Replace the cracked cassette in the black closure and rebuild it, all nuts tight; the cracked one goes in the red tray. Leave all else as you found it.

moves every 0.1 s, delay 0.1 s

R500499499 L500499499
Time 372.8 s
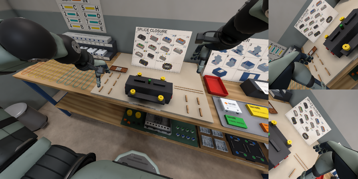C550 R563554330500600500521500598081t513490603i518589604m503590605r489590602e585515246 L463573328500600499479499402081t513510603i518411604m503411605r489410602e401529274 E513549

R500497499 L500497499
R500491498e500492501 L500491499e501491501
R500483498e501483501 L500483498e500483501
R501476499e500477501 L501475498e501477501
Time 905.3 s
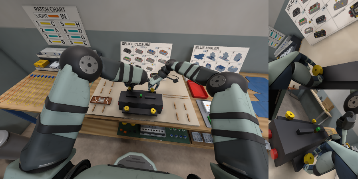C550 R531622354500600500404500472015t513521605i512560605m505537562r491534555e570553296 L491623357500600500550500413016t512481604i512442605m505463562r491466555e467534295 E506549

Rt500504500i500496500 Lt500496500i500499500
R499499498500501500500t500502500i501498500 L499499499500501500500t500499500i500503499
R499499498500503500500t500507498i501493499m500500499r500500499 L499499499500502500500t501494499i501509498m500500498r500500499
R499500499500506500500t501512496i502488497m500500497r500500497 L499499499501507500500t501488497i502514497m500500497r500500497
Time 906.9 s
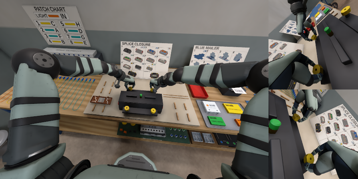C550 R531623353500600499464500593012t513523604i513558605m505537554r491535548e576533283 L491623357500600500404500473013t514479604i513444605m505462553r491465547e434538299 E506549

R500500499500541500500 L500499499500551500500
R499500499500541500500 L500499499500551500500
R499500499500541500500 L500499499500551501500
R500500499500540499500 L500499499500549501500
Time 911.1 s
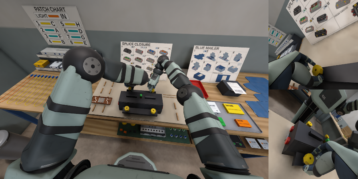C550 R531623354500600500438500422021t512517604i512563605m505537562r491534555e554574302 L491624357500600500552500415020t513483604i512437605m505464562r491466555e469535295 E506549

hold
hold
hold
hold
L499499498
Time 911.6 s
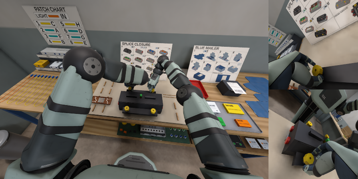C550 R531623354500600500437500422021t512517604i512563605m505537562r491534555e554574302 L491624357500600500552500415020t513483604i512437605m505464562r491466555e469535295 E506549

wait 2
Li500501500
Rt500504500i500497500 Lt500497501i500505500
R500499497t500505500i500496500 Lt500496501i500506500
R501498497500501500500t500505500i500496500 L499499498500501500500t500496500i500506500
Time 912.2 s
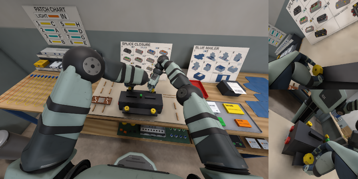C550 R531622354500600500437500422018t512518604i512561605m505537562r491534555e554574302 L491623357500600500552500415018t513482605i512440606m505464562r491466555e469535295 E506549

Rt500504500i501500500 Lt499495500i500506500
R501498497t500504500i500501500 L500499499t499498499i500502499
R500499497500501500500t500504500 L500500499500501500500t500490498i501510497m500500499r500500499
R500499496500502500500t500504500 L500500499500502500500t502483495i503517494m500500497r500500497
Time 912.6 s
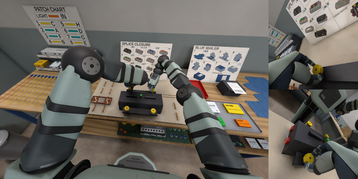C550 R531622354500600500437500423014t513523604i513562605m505537562r491534555e554574302 L491623357500600500552500414014t513480605i512443606m506464562r491466555e469534295 E506549

R500499496501505500500t500500499i500498500 L499499499500504500500t502478493i504521493
R500499496501514500500t501507498i502490499m500500499e520478497 L499499499500514500500m500500497
R500499497500524500500t502516495i503483496m500500497r500500498e526470494 L500498499501524500500m500500497r500500498
R500499497500531500500t503521493i503479494 L500498499501530500500r500500498
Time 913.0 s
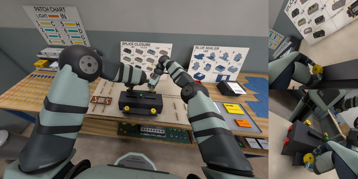C550 R531622354500600500426500432012t512524604i513560605m506537562r491534555e561565300 L490624357500600500539500408012t513479604i514444605m506464559r491466552e464532294 E506549

R501500498500534500500i502481494m500500497r500500498 L500498499500533500500m500500497r500500498
R501500498500534500500t504522492i501481494m500500497r500500498 L499498500500535500500
R500499498500534500500r500500498 L499498500500535500500t503479493m500500498r500499498
R500500498500535500500m500500497r500500498 L499498500500535500500
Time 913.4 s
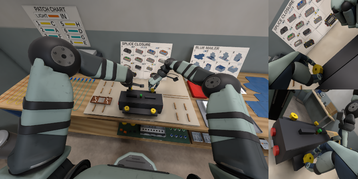C550 R531622354500600500405500468011t511525604i514559605m506537558r491534552e570554296 L490624357500600500498500400012t512478604i515444605m506463556r491466550e454529294 E506549

R500500498501535500500 L499498499500535500500m500499498r500499498e466507505
R500500499501535500500t505521493m500500497r500501498 L500498499500535500500
R499500499500534500500 L500498499500534500500
R499500499500534500500e511488489 L500498499500534500500t502480493i501521492r500499499
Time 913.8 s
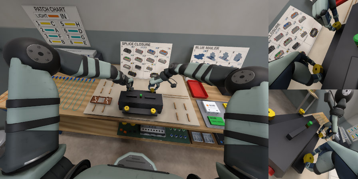C550 R532622354500600500402500518011t512525604i513559605m506537555r491534550e577544290 L491623357500600500450500413012t514478604i515444605m506463553r491464548e440531295 E506549

R499500499501534500500m500501498r500501498 L500499499500535500500
R499500499501534500500 L499498499500535500500
R499500499500535500500 L499498499500535500500
R499500499500535500500 L500499499500535500500
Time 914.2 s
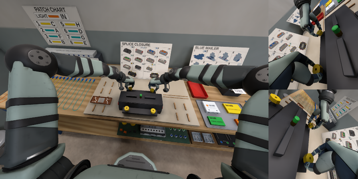C550 R531622354500600500422500563011t513524604i512559605m506538553r491536548e580538285 L491624357500600500415500448012t515478604i512444605m506463553r491464547e435535298 E506549

R499500499501534499500 L500498499500535500500
R499501500501534499500 L500498498500534500500
R499501500500535500500 L500499498500534500500
R499500500500535500500 L500499498500535500500t499481494
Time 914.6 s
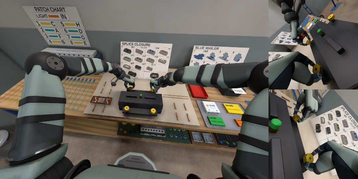C550 R532623353500600500462500592012t513524605i513559605m506538552r491536548e576533283 L491624357500600500400500496012t516478604i512443605m506463553r491464547e437542303 E506549

R499500500500535500500 L500499498500535500500
R499501500501535499500t502522492r500501499 L500499498500535501500
R499501500501533499500 L500499497500533501500
R499500500500526500500 L499499497499525500500t497481494
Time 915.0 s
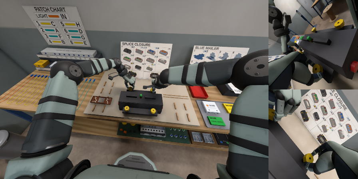C550 R532623353500600500517500599012t513524605i513558605m506538552r491536547e560532286 L491624358500600501414500550012t517478604i512444605m506463553r491464547e446556309 E506549

R500499499500500500500 L500499499500500500500
hold
Lt495481494i504522492
R500500500
